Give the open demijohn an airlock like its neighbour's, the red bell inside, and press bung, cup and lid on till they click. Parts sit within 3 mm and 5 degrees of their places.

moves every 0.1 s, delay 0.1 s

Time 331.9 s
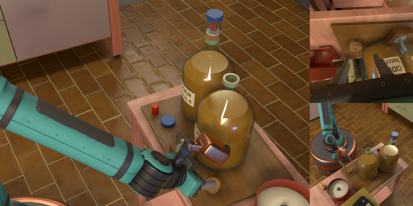C544 R535721404560565546440500580061

hold
R501503499500500499500
hold
hold
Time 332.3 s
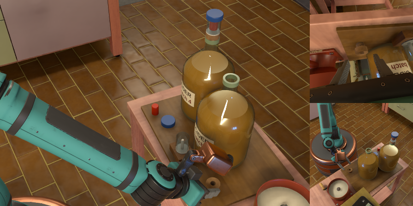C544 R536723403561564546440500580061

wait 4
R499498500
R498497500
hold
hold
hold
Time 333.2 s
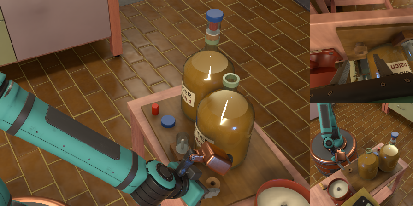C544 R536722403561564546440500580061

R500500500
R503505504
R507510507
R509514509
R510515508
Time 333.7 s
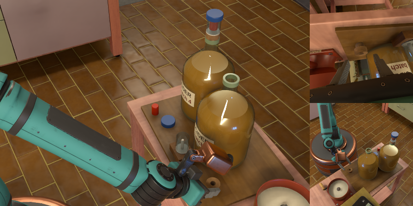C544 R538725405561564546440500580061

R508514507
R507513506
R505509505
R504507503
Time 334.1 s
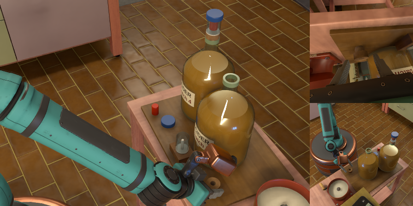C544 R540729407561564546440500580061

hold
hold
hold
R499499500500500500464
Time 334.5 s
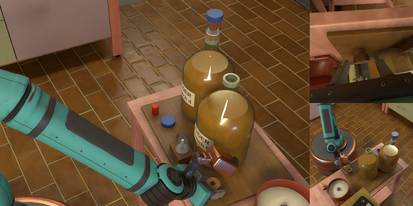C544 R541730407561564546440500580061

hold
hold
hold
hold
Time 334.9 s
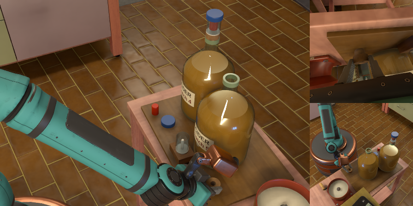C544 R541730407561564546440500580036

hold
R499489501
R499478501
R499462502
R498449504
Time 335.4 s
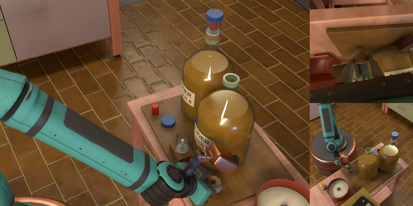C544 R541724408561564546440500580036

R499437506500501500500
R499430508
R500426511
R500425513
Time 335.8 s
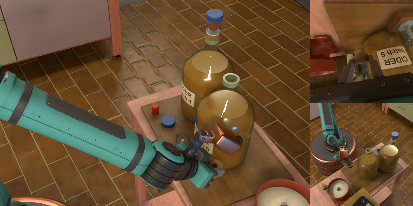C544 R541704410561565545441500580036

R501425516
R502425517
R503426519
R504427521501500499500
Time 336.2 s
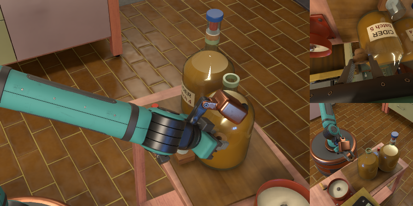C544 R542685415561565545441500580036

R504427523501501498500
R506429526
R508434531
R510441536
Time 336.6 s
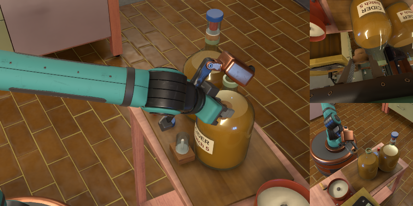C544 R544664422562564545441500581036

R512455542
R513470546500499500500
R512486544
R511496539500498500500
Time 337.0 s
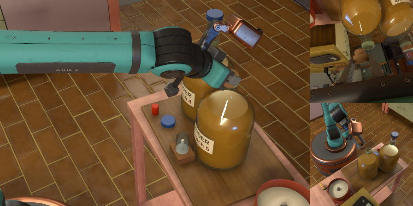C544 R548653435562564545441500581036

R507502527
hold
hold
R499500502
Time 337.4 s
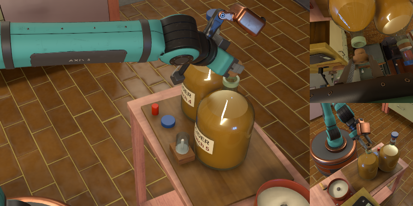C544 R550654442562564546440500580036

hold
hold
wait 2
R499503500
R499507500
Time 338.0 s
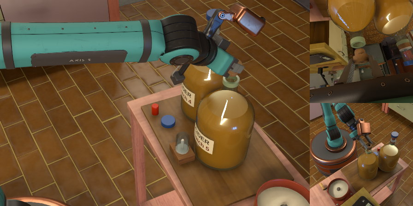C544 R550654442562564546440500580036

R499511500
R499513499
R499514499
R499514499
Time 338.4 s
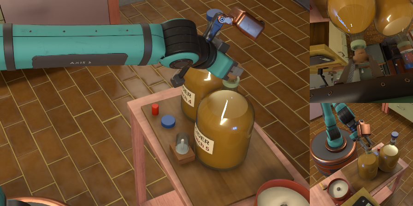C544 R550658442562564546440500580036

R499514500500500501500
R500514500
R501514501499500501500
R502514501499500501500
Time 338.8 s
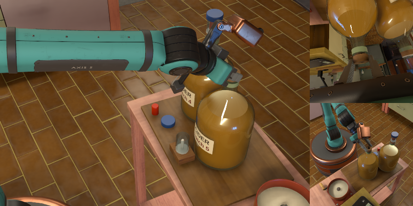C544 R550662442561564546440500580036

R502515502498500502500
R503518502
hold
R503518503
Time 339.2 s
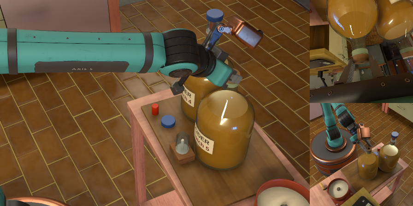C544 R550662442562564546440500580036

hold
R503518503498500503500
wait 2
R502510502499500502500
R500504501499500501500
R499500500500500501500
R499498500500500500500
hold
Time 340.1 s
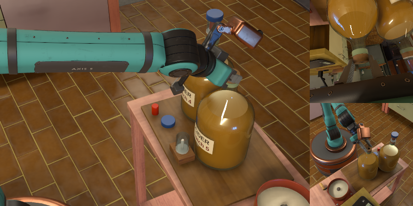C544 R550662442562564546440500580036

hold
hold
R499497500500500500525
hold
hold
